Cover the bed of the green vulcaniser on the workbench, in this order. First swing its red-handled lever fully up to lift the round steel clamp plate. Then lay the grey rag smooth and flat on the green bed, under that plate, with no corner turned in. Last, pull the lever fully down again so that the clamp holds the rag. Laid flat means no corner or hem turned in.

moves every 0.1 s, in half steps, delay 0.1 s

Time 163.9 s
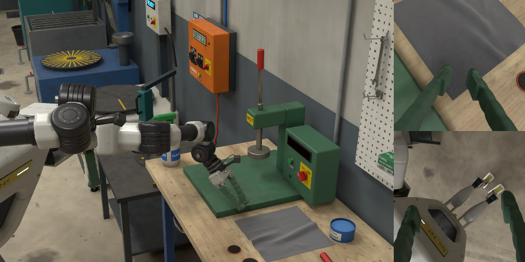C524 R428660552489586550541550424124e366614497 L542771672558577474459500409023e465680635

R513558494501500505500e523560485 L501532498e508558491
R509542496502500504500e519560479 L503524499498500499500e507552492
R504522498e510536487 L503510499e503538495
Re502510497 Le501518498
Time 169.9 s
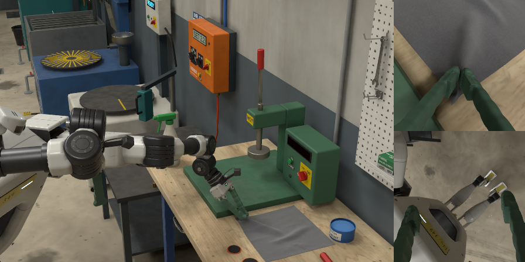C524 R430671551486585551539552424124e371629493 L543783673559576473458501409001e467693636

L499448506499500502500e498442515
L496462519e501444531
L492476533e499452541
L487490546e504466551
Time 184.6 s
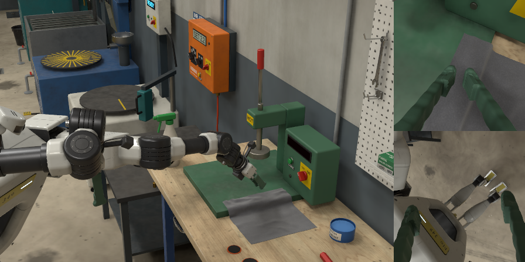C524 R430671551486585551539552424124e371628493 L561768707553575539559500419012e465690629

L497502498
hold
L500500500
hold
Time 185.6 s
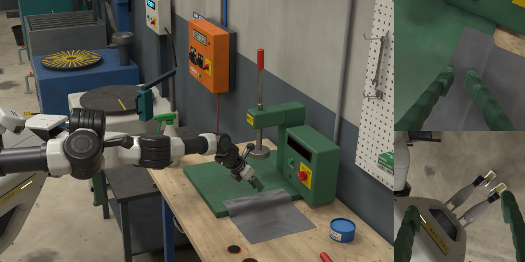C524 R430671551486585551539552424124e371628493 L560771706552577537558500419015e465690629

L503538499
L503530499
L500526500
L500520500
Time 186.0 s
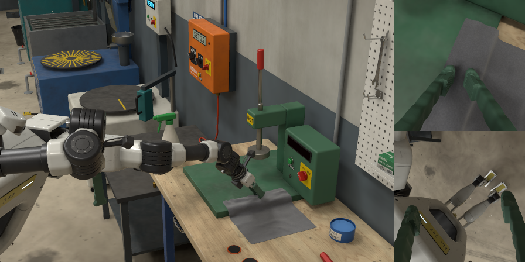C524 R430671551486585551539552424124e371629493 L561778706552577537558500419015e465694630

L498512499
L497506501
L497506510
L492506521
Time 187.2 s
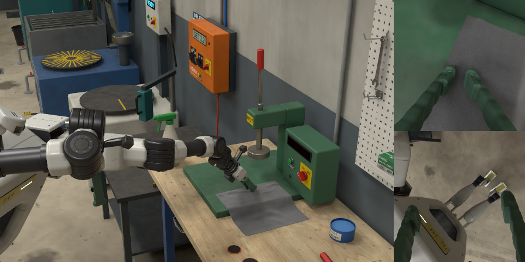C524 R430671551486585551539552424124e371629493 L554780722553577537557500418015e468696637

L481506547500500500500
L481506547
L480506549
L482506550
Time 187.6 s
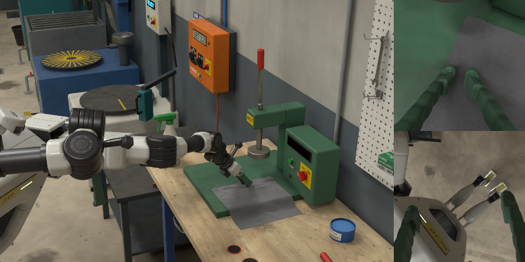C524 R430671551486585551539552424124e371629493 L550780732553576537557500418015e469697643

L482506550
L480506549
L480506549500502500500
L480506549
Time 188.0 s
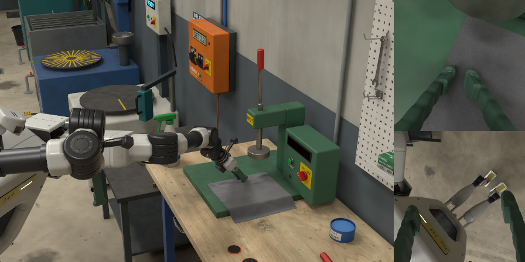C524 R430671551486585551539552424124e371629493 L546780742553576537557500418015e470697650

L483506548
L482508550
L480508549
L480508549
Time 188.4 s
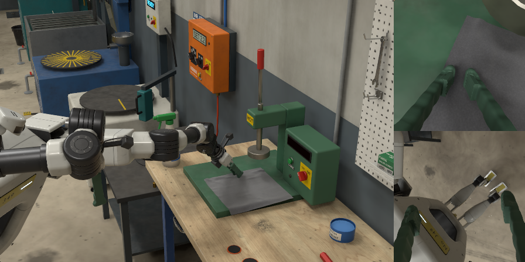C524 R430671551486585551539552424124e371629493 L542780752554576537557500418015e470698658

L482508550e500498544
L483508548
L482508545499502502500
L482508543
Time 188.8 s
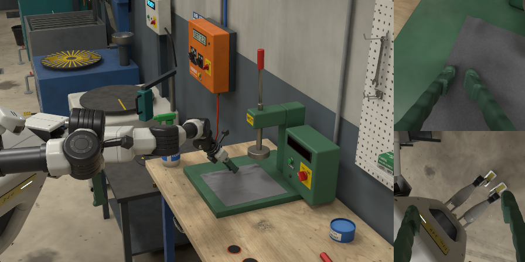C524 R430671551486585551539552424124e371628493 L538780762554576536556500417014e470698666

L485508540
L489508531
L493508517
L496508507
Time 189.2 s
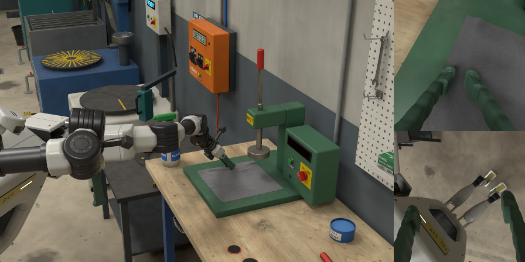C524 R430671551486585551539552424124e371628493 L535780769554576536556500417015e470698674

hold
hold
L499498502
L499486502
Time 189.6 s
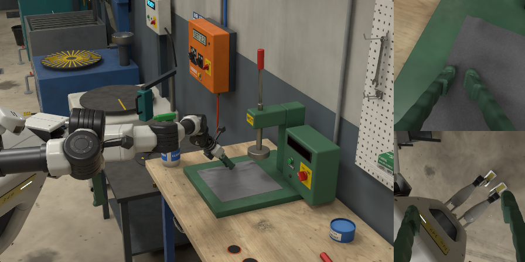C524 R430671551486585551539552424124e371628493 L535780769554576536556500417015e469698674

L498462499
L496440495501500498506
L494422490502504497500
L493412484503506495515
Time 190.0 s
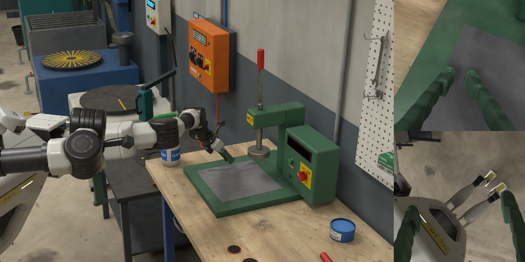C524 R430671551486585551539552424124e371628493 L534770769554576536556500417015e470694673

L494404483504508493500
L495400481504508493510
L495398481502508492500
L496396479503510490508
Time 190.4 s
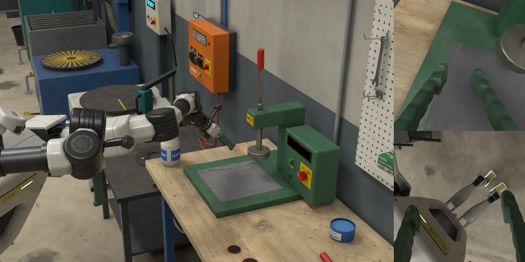C524 R430671551486585551539552424124e371628493 L533749765560572535551500414037e469683667

L500398481505510491500
L505400484504508493505e485442491
L510400487501508494500e481440500
L512398491501506494504e481444505
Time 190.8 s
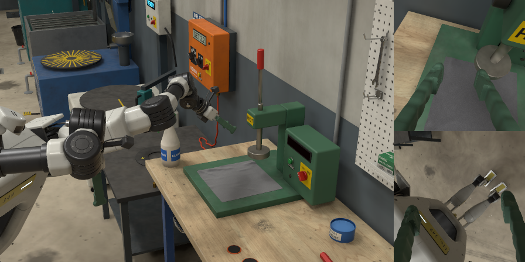C524 R430671551486585551539552424124e371628493 L533726761567567533545500411049e466671664

L516400493504506493500e481448505
L522400494504506493500
L527400497503506495500
L531400499501504494503
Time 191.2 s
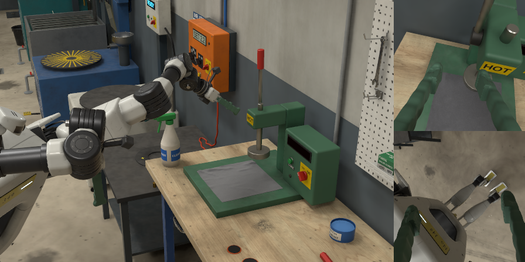C524 R430671551486585551539552424124e371629493 L537704759571563532541500409053e462659665

L531400499501504494500
L532400501501504494500
L532400501501504494500
L531400502504504493504
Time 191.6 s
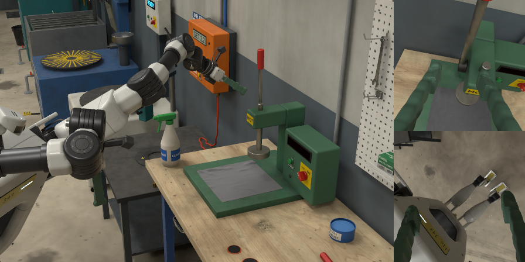C524 R430671551486585551539552424124e371629493 L544682759574560530538499408056e457650671

L530406501504504493500
L528414500501504494500
L521436501
L513460501500502496500
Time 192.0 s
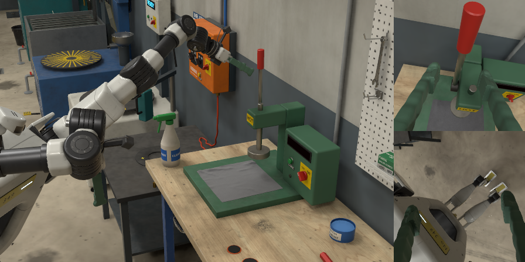C524 R430671551486585551539552424124e371629493 L550663760577557529536500407060e450642681

L507480500
L503494499
hold
hold
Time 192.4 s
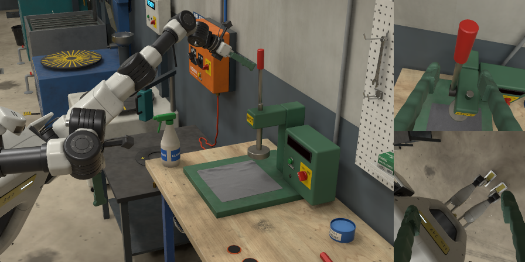C524 R430671551486585551539552424124e371629493 L551659760578556529535499406060e447641685

L507498504
L515498506
L524498510
L532498512502500501500e484514567
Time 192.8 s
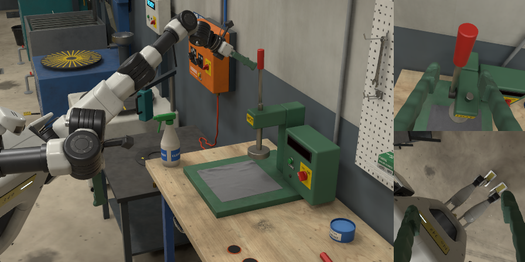C524 R430671551486585551539552424124e371629493 L554659760578556529535499406060e447641688

L535500511e480524586
L531502507500502500500e484536581
L525500505e490542568
L515486509500500496500e494542553
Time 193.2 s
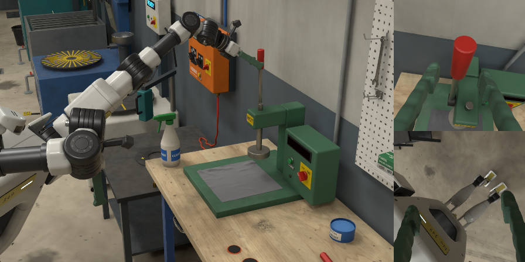C524 R430671551486585551539552424124e371628493 L560659762577557529535501406060e443647704

L514480511e501528526
L515490509e506514506
L516496505e508506495
L518500506e510504492
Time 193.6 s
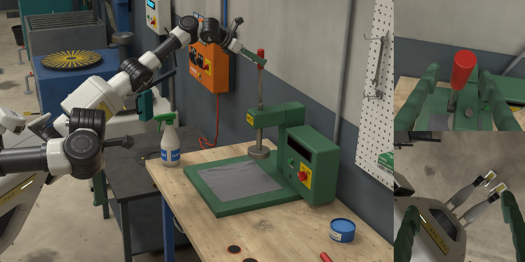C524 R430671551486585551539552424124e371628493 L563657764578556529535500406060e443653710

L516500505500500500500
hold
hold
hold
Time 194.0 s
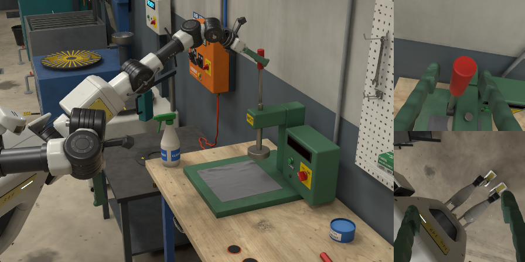C524 R430671551486585551539552424124e371628493 L565657765578556529535500406060e444653709

L501500498500500500460
L501500498500500500460
L500500500500500500460
hold
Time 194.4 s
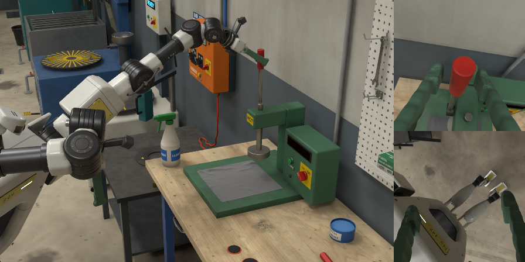C524 R430671551486585551539552424124e371628493 L565657765578556529535500406042e444653709

hold
hold
L499500502
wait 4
L490496501e496502507
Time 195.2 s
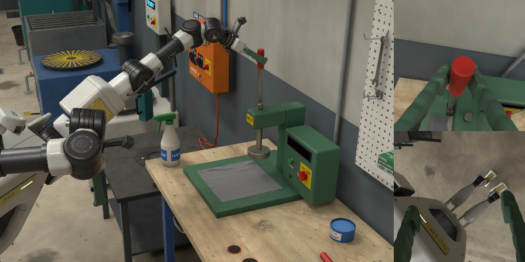C524 R430671551486585551539552424124e371628493 L566657765578556529535500406027e444653709

L480500495
L477500496
L477500496
L481500496
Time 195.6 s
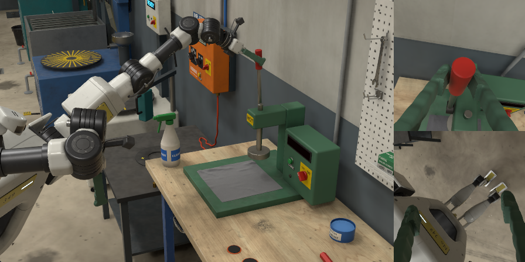C524 R430671551486585551539552424124e371629493 L563657764578555529535500406027e443654711

L483502497501498503500e494498506
L486502496e495494501
L486502496e494498506
L488502497499500502500e496500507
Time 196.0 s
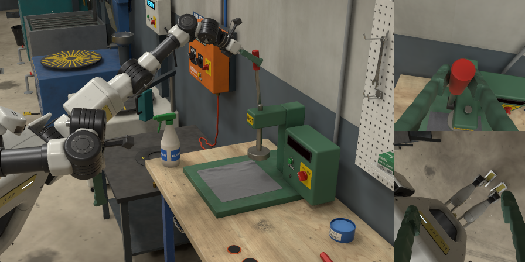C524 R430671551486585551539552424124e371629493 L561657763578556529535500406027e442655713

L488502497e496498507
L489504496501500503500e495492501
L491502495502502501500e494482494
L491504495e493474484
